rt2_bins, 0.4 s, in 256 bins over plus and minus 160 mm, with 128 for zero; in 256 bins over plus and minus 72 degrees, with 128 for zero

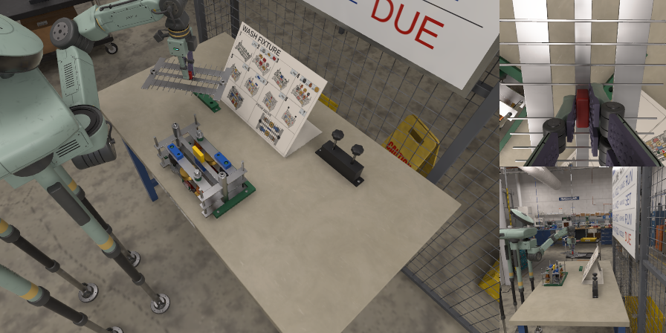R 613 76 209, 0 0 -100, 80 60 0, 12. Base. Camera 175 -773 958, 38 45 -81, 76 -65 0

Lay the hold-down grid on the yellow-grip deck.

0 93 56 138 128 127 102 255 128 128 128
